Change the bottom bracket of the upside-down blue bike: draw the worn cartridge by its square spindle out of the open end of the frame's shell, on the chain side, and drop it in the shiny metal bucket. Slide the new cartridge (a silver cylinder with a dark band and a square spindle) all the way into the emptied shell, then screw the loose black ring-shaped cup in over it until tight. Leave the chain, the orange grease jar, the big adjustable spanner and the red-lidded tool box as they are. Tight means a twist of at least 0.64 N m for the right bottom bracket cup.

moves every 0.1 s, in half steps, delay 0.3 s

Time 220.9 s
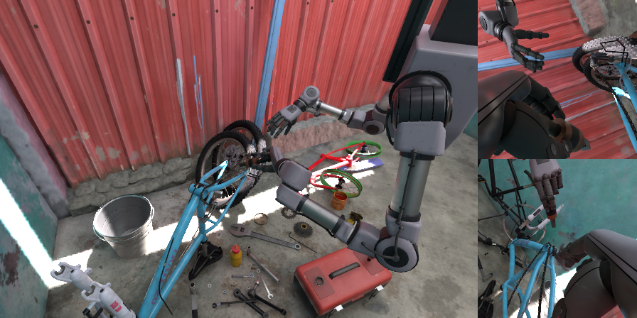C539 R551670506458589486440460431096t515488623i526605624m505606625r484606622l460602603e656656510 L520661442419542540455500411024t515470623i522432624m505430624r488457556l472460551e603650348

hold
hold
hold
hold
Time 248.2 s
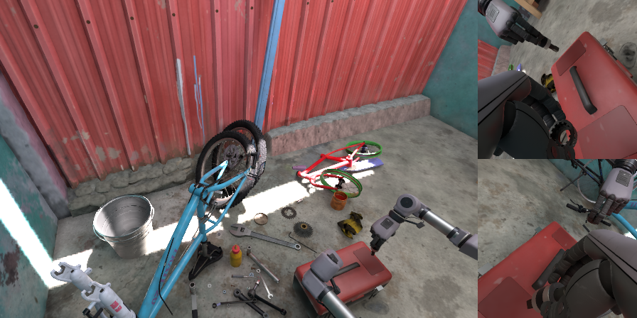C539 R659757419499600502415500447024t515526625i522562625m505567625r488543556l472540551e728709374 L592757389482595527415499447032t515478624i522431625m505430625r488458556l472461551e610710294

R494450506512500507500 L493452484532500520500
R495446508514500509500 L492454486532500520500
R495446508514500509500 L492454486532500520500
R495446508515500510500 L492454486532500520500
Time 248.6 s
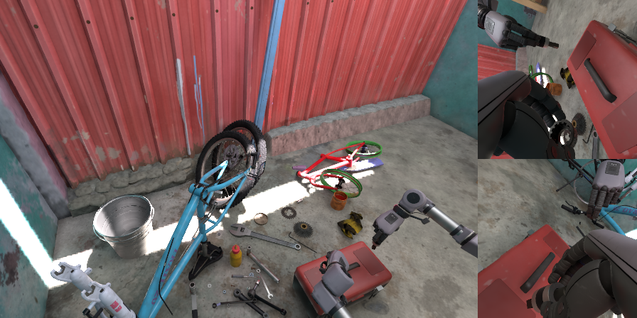C539 R658746420495599509415500447024t515526625i522562625m505567625r488543556l472540551e731709374 L590744386468580551415500447032t515478624i522431625m505430625r488458556l472461551e612709276

R494448506515500510500 L492456486532500520500
R494448506514500509500 L492456486532500520500
R495446508515500510500 L494454487534500521500
R495446508515500510500 L494454487532500520500
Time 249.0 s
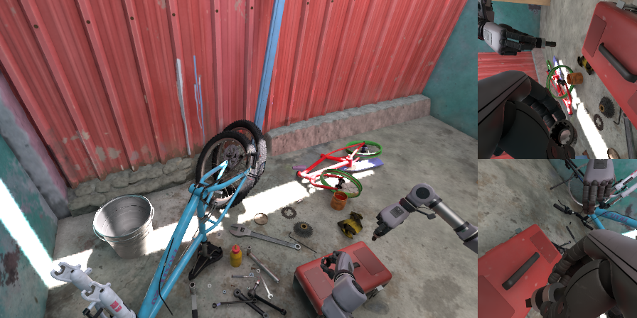C539 R657734422488597520415500447024t515526625i522562625m505567625r488543556l472540551e733709375 L588733383457560568415500447032t515478624i522431625m505430625r488458556l472461551e613706264

R495446508515500510500 L494454487532500520500
R493446507515500510500 L491456487534500521500
R493446507515500510500 L491456487534500521500
R495450508514500509500t500514496i500495499 L493458489529498521500
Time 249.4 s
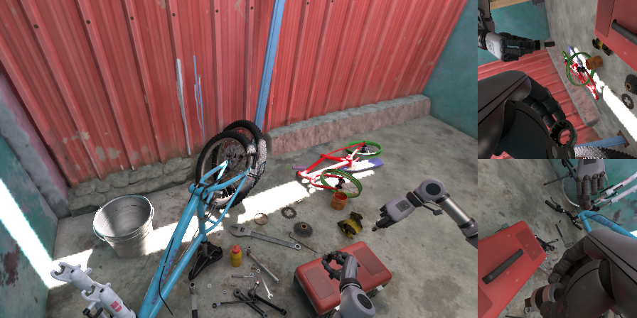C539 R655724424482594529415500447024t516526625i522562625m505567625r488543556l472540551e735708376 L587723380451538579415500447032t515478624i522431625m505430625r488458556l472461551e617704258

R496458507512498507500 L493466493525498516500
R498470503508498505500 L495476497519500512500
R497484501 L497486498510500506500
R497494501
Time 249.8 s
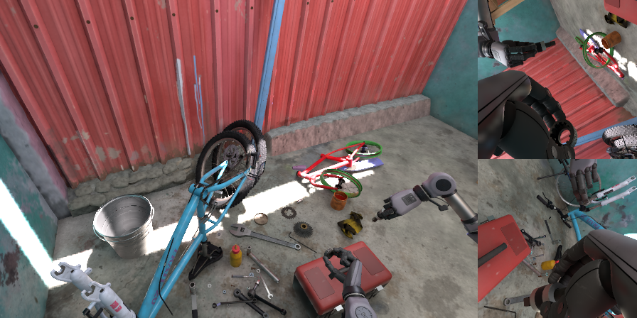C539 R654711426475588540415500447024t515526624i522563625m505567625r488543556l472540551e736707380 L585711377447508585415500447032t515478624i522431625m505430625r488458556l472461551e625704254

L500498500502498501500
hold
hold
hold
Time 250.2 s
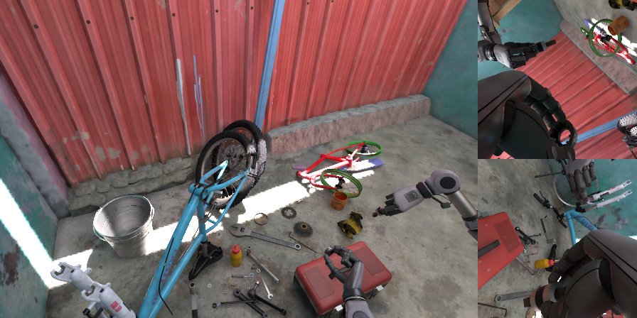C539 R653708426474587542416500446024t515527624i522563625m505568625r488543556l472540551e736706380 L584708377447500585415500447032t515478624i522431625m505430625r488458556l472461551e627704255

hold
hold
R499498502
hold
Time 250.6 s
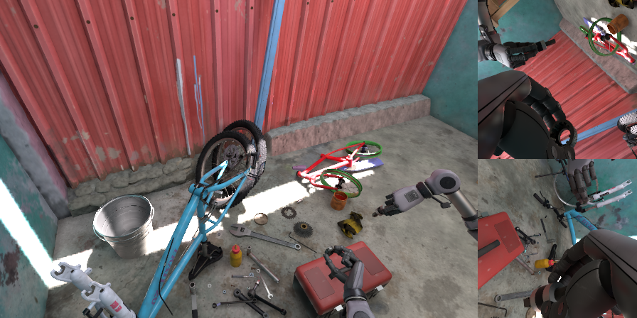C539 R653708426474587542416500446024t515527624i522563625m505568625r488543556l472540551e736706380 L584708377447500585415500447032t515478624i522431625m505430625r488458556l472461551e627704255

Rt500513497m500491497
hold
hold
B502501502
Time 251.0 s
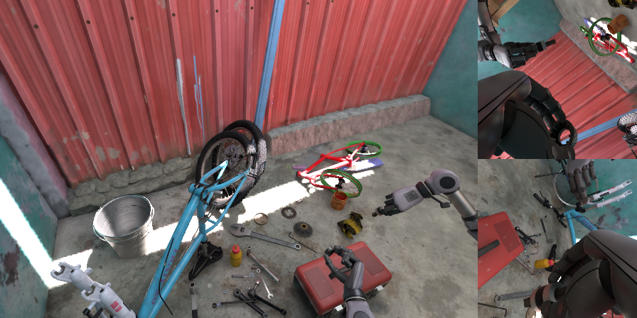C539 R653708426474587542416500446024t515527624i522563625m505568625r488543556l472540551e736706381 L584708377447500585415500447032t515478624i522431625m505430625r488458556l472461551e627704255

B508504507
B517509514
R492498505 B525513521
B533517528
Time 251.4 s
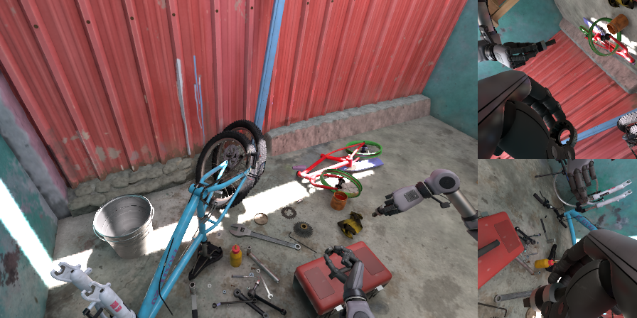C539 R652708426473587542416500446024t515526624i522563625m505567625r488543556l472540551e734706382 L584709376446500584416500446032t515478624i522431625m505430625r488458556l472461551e627704255

B541522535
B546525540
B550528544
B555531548
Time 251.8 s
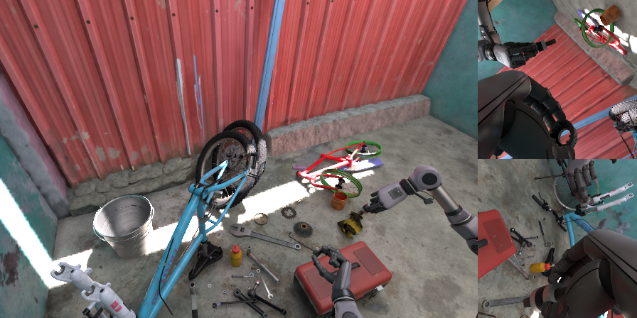C539 R632708431470587540420500440024t515526624i522563625m505567625r488543556l472540551e714706394 L568709376440500580420500440032t515478624i522431625m505430625r488458556l472461551e618704258

L496500500 B558532550
B558532551
B558533552
B557532550
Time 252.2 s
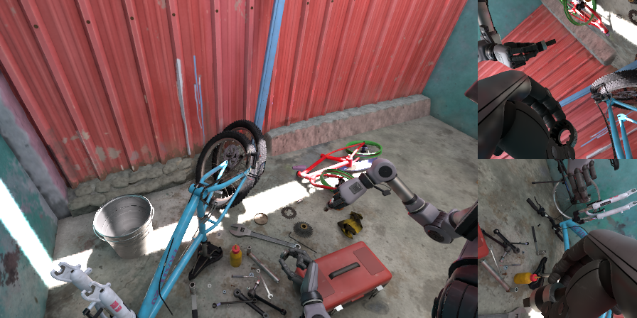C539 R593708435465587536429501429024t515526624i522563625m505567625r488543556l472540551e678706410 L536709372430500571429500430032t515478624i522431625m505430625r488458556l472461551e602704262

B555531548
B550528544
B547526541
B542522536
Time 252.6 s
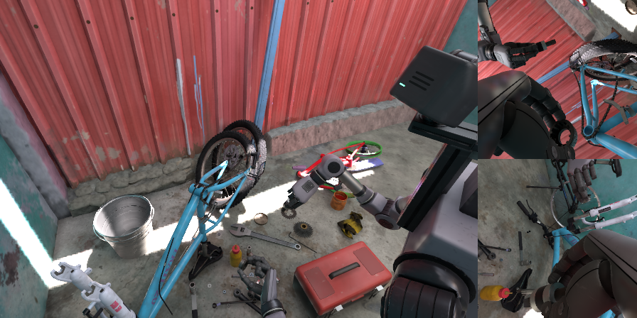C539 R548708433460587530441501419024t515526624i522563625m505567625r488543556l472540551e638706421 L502709361420500559441500420032t515478624i522431625m505430625r488458556l472461551e585704263

Rt502513496i500495499m500491496 B534518530
B526514523
B519510517
B511505510
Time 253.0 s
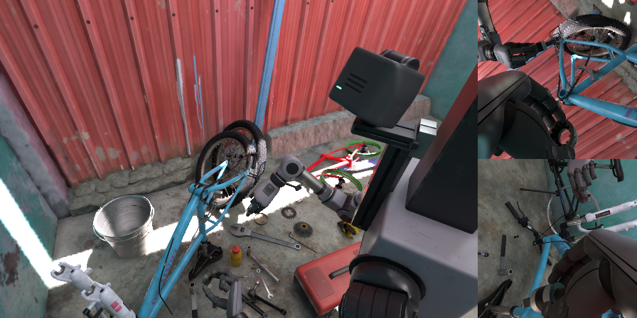C539 R514708426457587525451500413024t515526624i522563625m505567625r488543556l472540551e607706425 L477708350413499549451500413032t515478624i522431625m505430625r488458556l472461551e573704262

hold
hold
hold
hold
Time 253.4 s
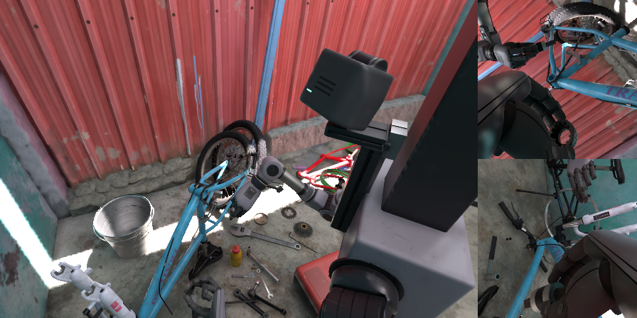C539 R503708423456587523455500411024t516526624i522563626m505567625r488543556l472540551e598706426 L469708345411499546454500411032t515478624i522431625m505430625r488458556l472461551e569704262

hold
hold
hold
hold
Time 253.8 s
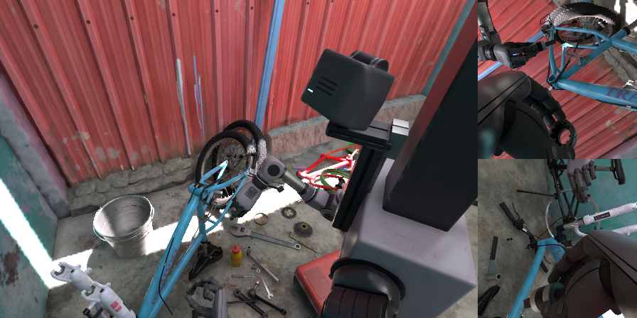C539 R504708423456587523455500411024t516526624i522563626m505567625r488543556l472540551e598706426 L470709345411500545455500411032t515478624i522431625m505430625r488458556l472461551e569704262

R500498500505500508500
R497496501508500517500t500520494i500491497m500488494
R494494501511500524500t501526491i499488496m500485493
R493494503514500527500t501527491
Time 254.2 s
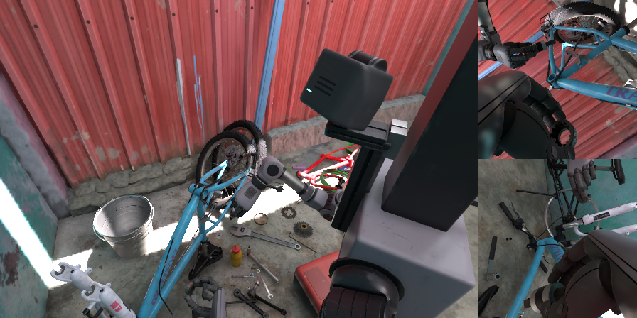C539 R503708423455586523455500411024t516526624i522563626m505567625r488543556l472540551e599707426 L470709345411500545455500411032t515478624i522431625m505430625r488458556l472461551e569704262

R493494503516500531500m500484493
R492494502516500531500t502527491
R492494502516500531500
R492496502514500530500
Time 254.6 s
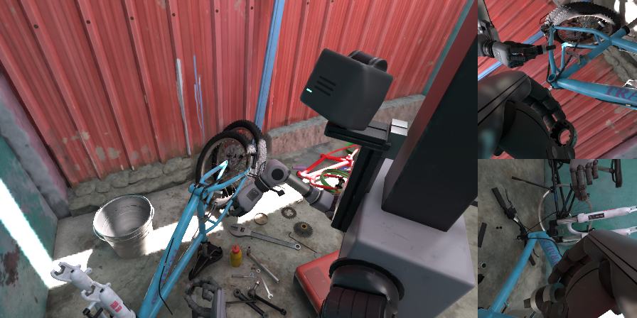C539 R502707424440574530455500411022t515527624i522562625m505567625r488543556l472540551e607707424 L470709345411500545455500411032t515478624i522431625m505430625r488458556l472461551e569704262

R492496502516500531500
R492496502516500531500
R492496502516500531500
R491494504516500531500
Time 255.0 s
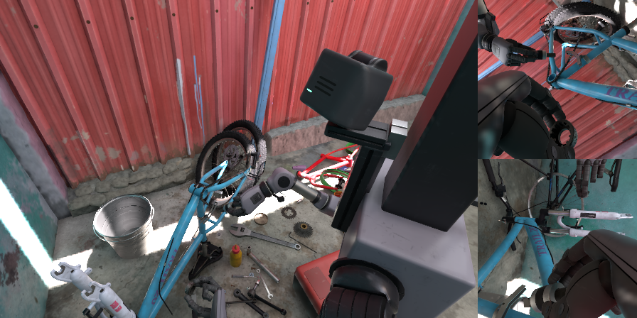C539 R499705424427557537455500411022t514527624i522562625m505567625r488543556l472540551e614708420 L470709345411500545455500411032t515478624i522431625m505430625r488458556l472461551e569704262

R491496504516500531500 Lt502485497i500506499m500508497r500499500l500499500
R489496503516500531500
R489496503516500531500
R489496503514500530500
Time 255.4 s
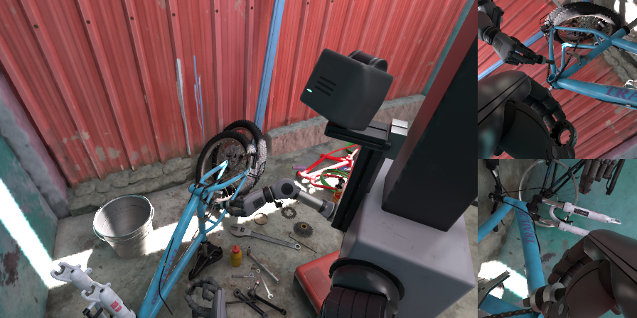C539 R497703425415531543455500411022t514527624i522562625m505567625r488543556l472540551e620710409 L470709345411500545455500411032t515478624i522431625m505430625r488458556l472461551e569704262

R491498504513502525500t503528490
R493498503510502518500
R496498502507502511500
hold
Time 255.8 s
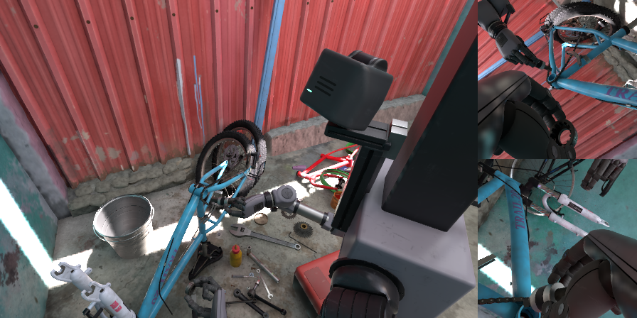C539 R494702426411507544455499411022t514527624i522562625m505567625r488543556l472540551e619711398 L470709345411500545455500411032t516478624i522431625m505431625r488457556l472460551e569704262

hold
hold
hold
hold
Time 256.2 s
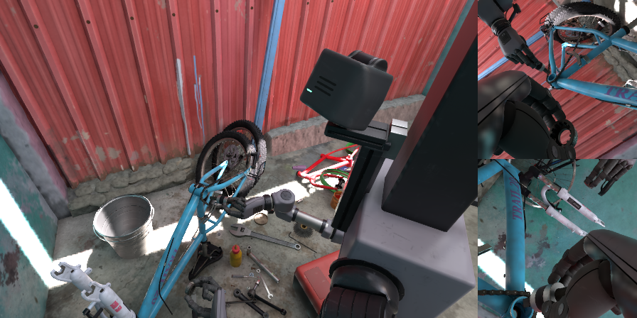C539 R494701426411500546454500411022t515527624i522562625m505567625r488543556l472540551e618711395 L470709345411500545455500411032t516478624i522431625m505431625r488457556l472460551e569704262

R493504503505502508500
R487508506508502517500
R480512506511504521500
R475512510512506522500
R473508514508504514500
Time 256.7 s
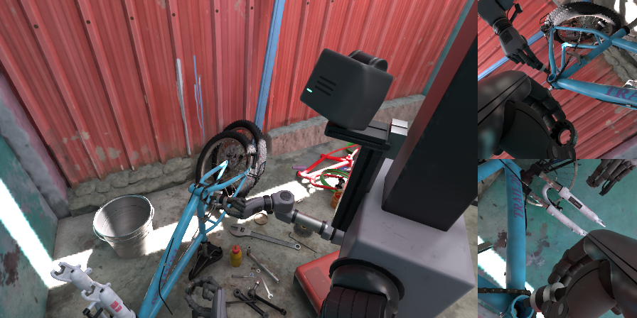C539 R493702427412493546454500411022t515527624i522562625m505567625r488543556l472540551e616712392 L470709345411500545455500411032t516478624i522431625m505431625r488457556l472460551e569704262

R472502515503502507500
R470498517
R472498515 Lt500485497
R478500509
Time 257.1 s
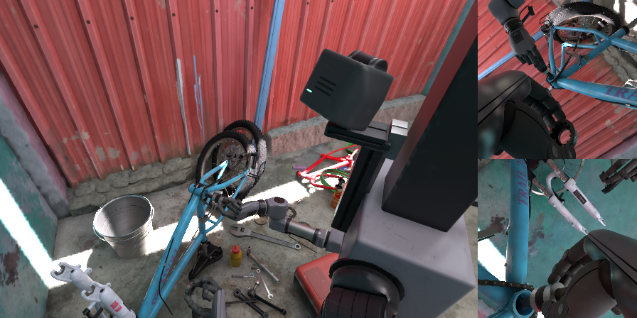C539 R487704430414481548452499412022t515527624i522562625m505567625r488543556l472540551e608712389 L470709345411500545455500411032t516478624i522431625m505431625r488457556l472460551e569704262

R484500507
hold
hold
hold
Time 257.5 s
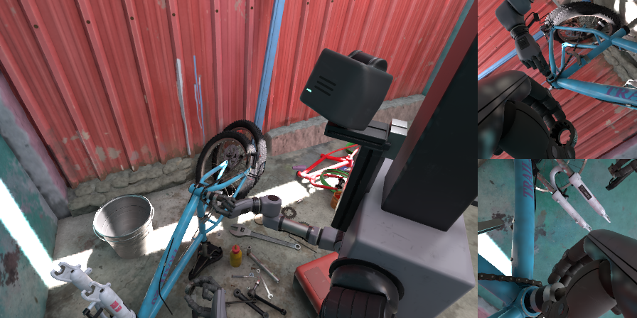C539 R482704432414481548451499413022t515527624i522562625m505567625r488543556l472540551e603712392 L470709345411500545455500411032t515478624i522431625m505431625r488457556l472460551e569704262

hold
hold
R500498500
hold
hold
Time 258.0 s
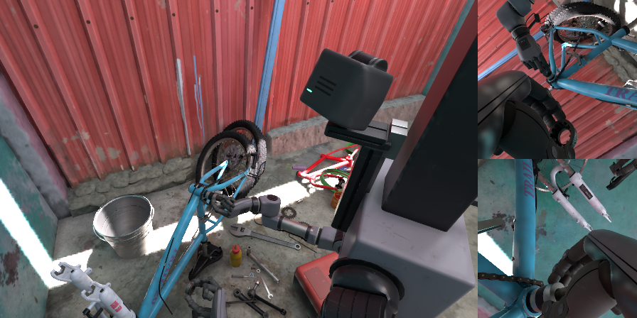C539 R482704432414481548451499413022t515527624i522562625m505567625r488543556l472540551e603712392 L470709345411500545455500411032t515478624i522431625m505431625r488457556l472460551e569704262

hold
R496500502
R493500503
R491500506502498501500
R490498505
R489498507
R490498505
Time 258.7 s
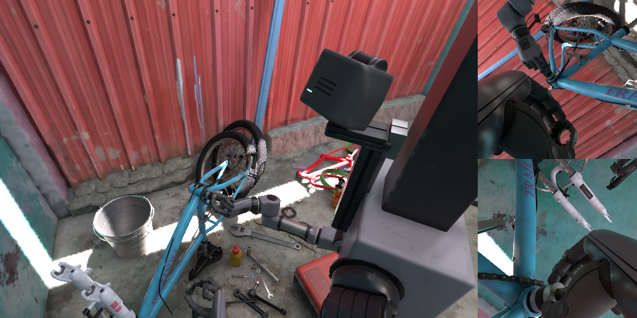C539 R481704433414481548452500413022t515527624i522562625m505567625r488543556l472540551e602712393 L470709345411500545455500411032t515478624i522431625m505431625r488457556l472460551e569704262

R490500505
R490500505t504527490i499490497
R490498505
R489498507
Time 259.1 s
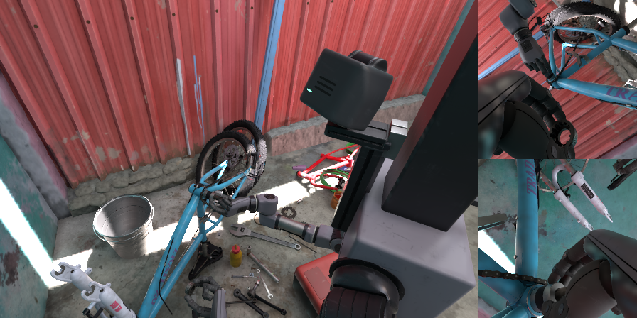C539 R479704434414481547452500412022t515527624i522562625m505567625r488543556l472540551e601712394 L470709345411500545455500411032t515478624i522431625m505431625r488457556l472460551e569704262

R489498507
R490498505
R490500505
R490500505
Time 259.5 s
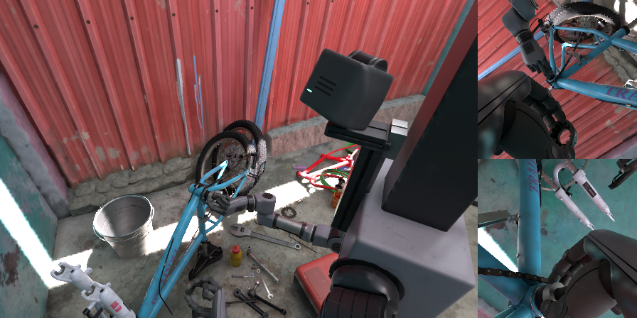C539 R477704435414481547452500412022t516527624i522562625m505567625r488543556l472540551e598712395 L470709345411500545455500411032t515478624i522431625m505431625r488457556l472460551e569704262

R491498504
R493498503
Rt501527491i499489497
hold
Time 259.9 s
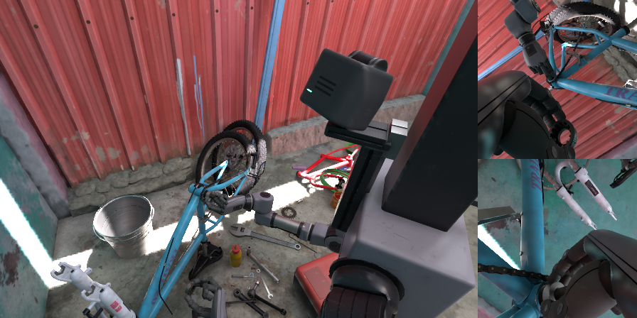C539 R475704436414481547452500412022t517527624i522562625m505567625r488543556l472540551e596712396 L470709345411500545455500411032t515478624i522431625m505431625r488457556l472460551e569704262

hold
hold
Rt500514496i500494498m500491496
Rt501500500i500501500m500499500
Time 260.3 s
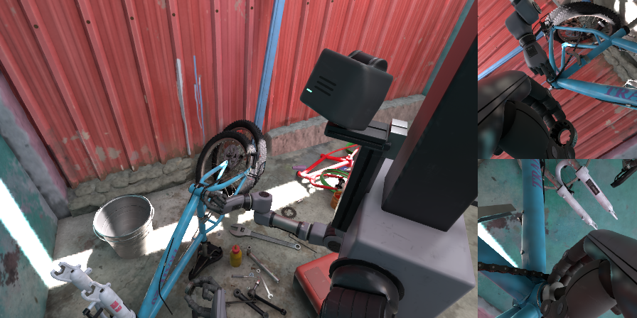C539 R474704436414481547452500412022t516527624i522562626m505567625r488543556l472540551e596712396 L470709345411500545455500411032t515478624i522431625m505431625r488457556l472460551e569704262

Rm500501500
Rt500500499i500501500
Rt499500500i500501500m500501500
Rt499499500i500501500m500501500
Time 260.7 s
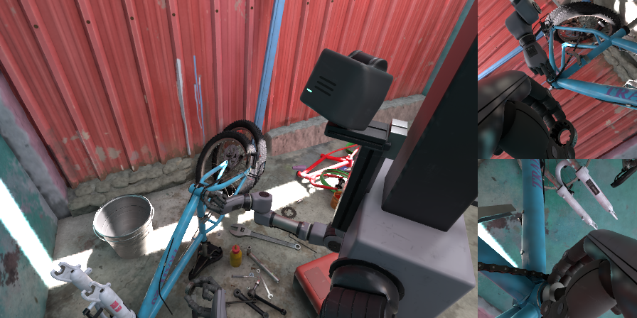C539 R474704436414481547452500412024t516526624i522563625m505567625r488543556l472540551e596712396 L470709345411500545455500411032t515478624i522431625m505431625r488457556l472460551e569704262

Rt499496500i500505500m500505500
Rt499493500i501512500m500509500r500498505l500499504
Rt499492500i501514499m500509500r500497506
Rt499495500i501508499m500504500r500498508l500499504
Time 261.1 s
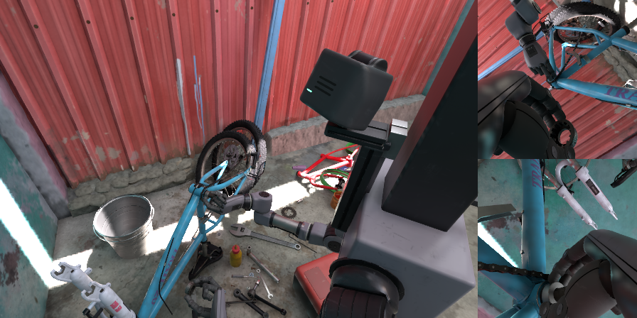C539 R474704436414481547452500412028t516524624i522565626m505569625r488543556l472540551e596712396 L470709345411500545455500411032t515478624i522431625m505431625r488457556l472460551e569704262

R500502500t500499500i500501500l500499505
Rm500498500r500500504
Rt500501500l500499504
R503500499r500500502
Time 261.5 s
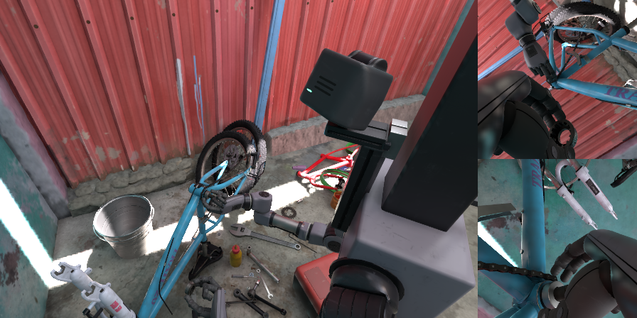C539 R474704436414480547452500412046t515517624i523578625m505578625r489540563l473539555e595712396 L470709345411500545455500411032t515478624i522431625m505431625r488457556l472460551e569704262

R508500495r500500502
R515500491
R525498487498500499500
R530498486498500496500r500500499
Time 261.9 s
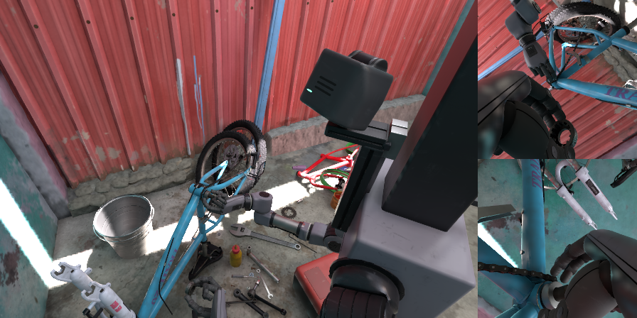C539 R474704436414481547452500412044t515518624i523576626m505576625r489540566l473538559e596712396 L470709345411500545455500411032t515478624i522431625m505431625r488457556l472460551e569704262

R534494484495498490500
R537488483490496482500
R534488484489496479500
R526490488492496483500
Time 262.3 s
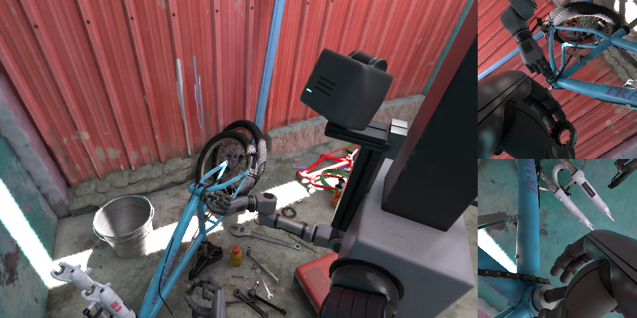C539 R480704433413484547452500412044t515518624i523576626m505576625r489540566l473537560e603712394 L470709345411500545455500411032t515478624i522431625m505431625r488457556l472460551e569704262

R516494493495498490500
hold
R499500497498498499500
hold
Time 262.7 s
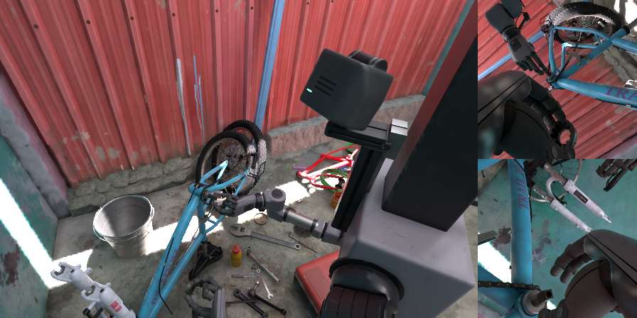C539 R486702430411497546454500411044t515518624i523576626m505576625r489540566l473537560e610712397 L470709345411500545455500411032t515478624i522431625m505431625r488457556l472460551e569704262

hold
Rt500503500i500496500m500497500
Rt500505500i499494500m500495500
Rm500495500
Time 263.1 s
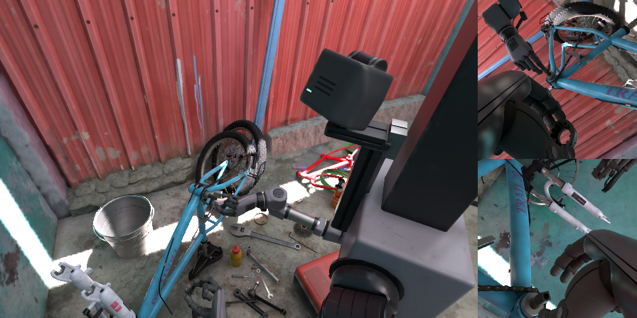C539 R487702430411500545455500411044t515518624i523576626m505576625r489540566l473537560e611712398 L470709345411500545455500411032t515478624i522431625m505431625r488457556l472460551e569704262

Rt500504500i499494500m500495500
Rt500504500i499494500m500495500
Rt500504500i499494500m500495500
Rt500504500i499494500m500495500
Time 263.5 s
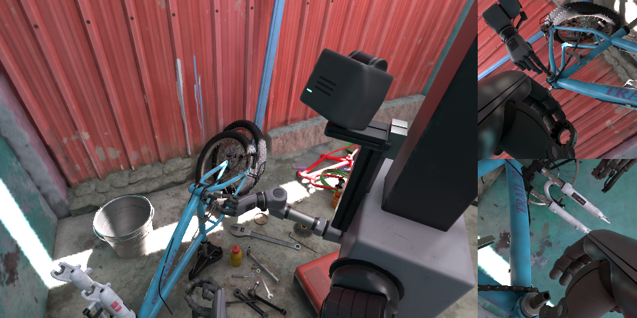C539 R487702430411500545455500411033t515522624i523570626m505571625r489540566l473537560e611712398 L470709345411500545455500411032t515478624i522431625m505431625r488457556l472460551e569704262

Rt500504500i499494500m500495500
Rt500504500i499494500m500495500
Rt500504500i499493500m500495500
Rt500505500i499493500m500495500
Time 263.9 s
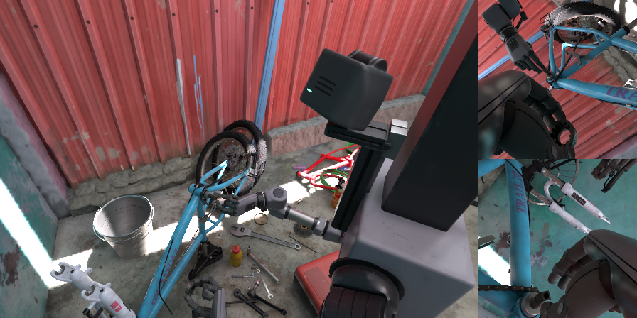C539 R487702430411500545455500411021t515527624i522562626m505564625r489540566l473537560e611712398 L470709345411500545455500411032t515478624i522431625m505431625r488457556l472460551e569704262

Rt500505500i499493499m500495500
Rt500505500i500494499m500495500
Rt500505500m500495500
Rt500505500m500495500
